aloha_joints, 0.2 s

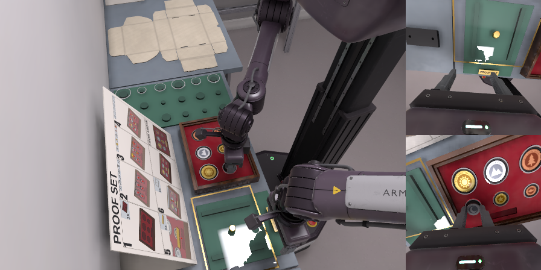R joints 0 -3 -50 80 13 -82 58, 326 67 45, 1 0 -100, -36 -93 0, 30. L joints 74 66 -123 110 -45 -21 118, 314 308 99, 0 -1 -100, -15 -99 1, 81. Torso joints 942. Base. Camera 562 462 822, -21 -55 -81, -93 37 -1
[1.287, 1.157, -2.151, 1.920, -0.784, -0.367, 2.066, 0.74, 0.003, -0.050, -0.870, 1.395, 0.231, -1.423, 1.006, 0.27, 0.942, 0.000, 0.000, 0.000]

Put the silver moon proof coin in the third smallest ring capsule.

[1.287, 1.157, -2.151, 1.920, -0.784, -0.367, 2.066, 0.74, 0.003, -0.052, -0.866, 1.386, 0.228, -1.415, 1.003, 0.20, 0.942, 0.000, 0.000, 0.000]
